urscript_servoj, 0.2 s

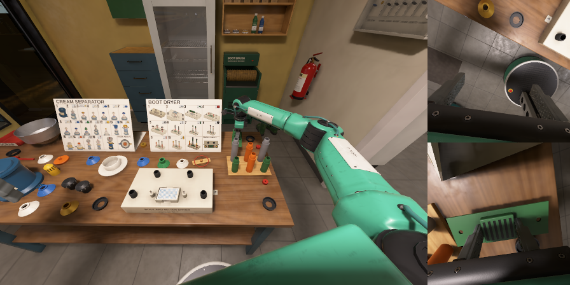R joints 77 36 -81 61 -100 86 138, 746 -333 67, 0 0 -100, 91 -41 0, 51. L joints 150 83 -128 124 107 -104 41, 400 427 316, 0 0 -100, 0 -100 0, 110. Torso joints 550. Base. Head -15 42. Camera 136 -21 617, 72 -19 -67, -26 -97 0
servoj([1.3415, 0.6257, -1.4094, 1.0614, -1.7456, 1.4969, 2.4146]) # right
rq_move(137) # right
servoj([2.6222, 1.4496, -2.2414, 2.1625, 1.8762, -1.8176, 0.7109]) # left
rq_move(0) # left
set_torso([0.550])
set_base([0.000, 0.000, 0.0000])
set_head([-0.2621, 0.7335])

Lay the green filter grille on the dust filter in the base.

servoj([1.3964, 0.6417, -1.3976, 1.1071, -1.7268, 1.5639, 2.3673]) # right
rq_move(160) # right
servoj([2.6225, 1.4506, -2.2412, 2.1630, 1.8759, -1.8181, 0.7109]) # left
set_base([0.000, 0.000, 0.0001])
